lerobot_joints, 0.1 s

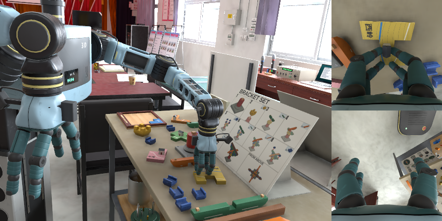R joints 45 128 -42 139 -66 77 109, 269 -392 256, 0 0 -100, 0 100 0, 112, tips 19 -66 131, 19 66 131, -19 66 131, -19 -66 131. L joints 74 25 -95 75 -101 75 -21, 523 115 30, 0 0 -100, 30 -96 0, 12, tips 19 14 132, 19 -15 132, -19 -13 131, -19 13 131. Torso joints 722. Base. Camera 535 -786 503, -16 94 -29, 98 19 6
{"right_j1.pos": 45.5, "right_j2.pos": 127.9, "right_j3.pos": -42.2, "right_j4.pos": 138.6, "right_j5.pos": -65.6, "right_j6.pos": 77.3, "right_j7.pos": 109.1, "right_grip.pos": 100, "right_thumb_x.pos": 18.6, "right_thumb_y.pos": -65.8, "right_thumb_z.pos": 131.2, "right_index_x.pos": 18.6, "right_index_y.pos": 65.7, "right_index_z.pos": 131.2, "right_middle_x.pos": -18.6, "right_middle_y.pos": 65.7, "right_middle_z.pos": 131.2, "right_ring_x.pos": -18.6, "right_ring_y.pos": -65.7, "right_ring_z.pos": 131.2, "left_j1.pos": 73.7, "left_j2.pos": 25.3, "left_j3.pos": -94.7, "left_j4.pos": 74.8, "left_j5.pos": -101.5, "left_j6.pos": 75.0, "left_j7.pos": -21.1, "left_grip.pos": 11, "left_thumb_x.pos": 18.5, "left_thumb_y.pos": 13.7, "left_thumb_z.pos": 131.7, "left_index_x.pos": 18.6, "left_index_y.pos": -14.6, "left_index_z.pos": 131.7, "left_middle_x.pos": -18.6, "left_middle_y.pos": -12.7, "left_middle_z.pos": 131.2, "left_ring_x.pos": -18.6, "left_ring_y.pos": 12.8, "left_ring_z.pos": 131.2, "t1.pos": 722.0, "forward.pos": 0.0, "left.pos": 0.0, "turn_left.pos": 0.0}

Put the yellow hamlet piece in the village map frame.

{"right_j1.pos": 45.5, "right_j2.pos": 127.9, "right_j3.pos": -42.2, "right_j4.pos": 138.6, "right_j5.pos": -65.6, "right_j6.pos": 77.3, "right_j7.pos": 109.1, "right_grip.pos": 100, "right_thumb_x.pos": 18.6, "right_thumb_y.pos": -65.8, "right_thumb_z.pos": 131.2, "right_index_x.pos": 18.6, "right_index_y.pos": 65.7, "right_index_z.pos": 131.2, "right_middle_x.pos": -18.6, "right_middle_y.pos": 65.7, "right_middle_z.pos": 131.2, "right_ring_x.pos": -18.6, "right_ring_y.pos": -65.7, "right_ring_z.pos": 131.2, "left_j1.pos": 73.7, "left_j2.pos": 25.3, "left_j3.pos": -94.7, "left_j4.pos": 74.8, "left_j5.pos": -101.5, "left_j6.pos": 75.0, "left_j7.pos": -21.1, "left_grip.pos": 0, "left_thumb_x.pos": 18.5, "left_thumb_y.pos": 0.8, "left_thumb_z.pos": 125.1, "left_index_x.pos": 18.6, "left_index_y.pos": 5.8, "left_index_z.pos": 121.7, "left_middle_x.pos": -18.6, "left_middle_y.pos": 5.7, "left_middle_z.pos": 121.7, "left_ring_x.pos": -18.6, "left_ring_y.pos": -5.7, "left_ring_z.pos": 121.7, "t1.pos": 722.0, "forward.pos": 0.0, "left.pos": 0.0, "turn_left.pos": 0.0}
